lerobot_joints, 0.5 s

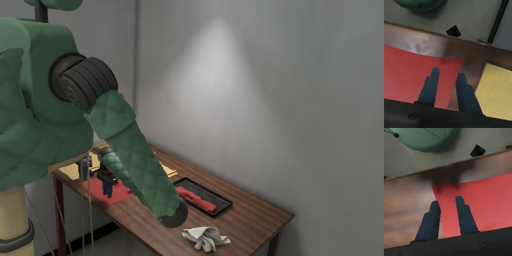R joints 26 21 -82 114 28 -96 85, 366 97 48, 0 0 -100, -1 100 0, 25. L joints -27 21 -3 126 17 -96 15, 365 317 47, 0 0 -100, 0 100 0, 27. Torso joints 936. Base. Camera -443 -1088 957, 71 60 -35, 67 -74 9
{"right_j1.pos": 26.0, "right_j2.pos": 20.8, "right_j3.pos": -82.4, "right_j4.pos": 113.6, "right_j5.pos": 28.4, "right_j6.pos": -95.7, "right_j7.pos": 84.5, "right_grip.pos": 23, "left_j1.pos": -26.9, "left_j2.pos": 20.6, "left_j3.pos": -3.2, "left_j4.pos": 126.1, "left_j5.pos": 16.7, "left_j6.pos": -96.1, "left_j7.pos": 14.7, "left_grip.pos": 24, "t1.pos": 935.7, "forward.pos": 0.0, "left.pos": 0.0, "turn_left.pos": 0.0}

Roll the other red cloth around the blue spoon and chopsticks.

{"right_j1.pos": 25.6, "right_j2.pos": 21.1, "right_j3.pos": -82.7, "right_j4.pos": 113.5, "right_j5.pos": 27.9, "right_j6.pos": -95.3, "right_j7.pos": 84.6, "right_grip.pos": 23, "left_j1.pos": -27.2, "left_j2.pos": 20.5, "left_j3.pos": -3.1, "left_j4.pos": 125.8, "left_j5.pos": 16.8, "left_j6.pos": -95.7, "left_j7.pos": 14.6, "left_grip.pos": 25, "t1.pos": 935.6, "forward.pos": 0.1, "left.pos": 0.0, "turn_left.pos": 0.0}
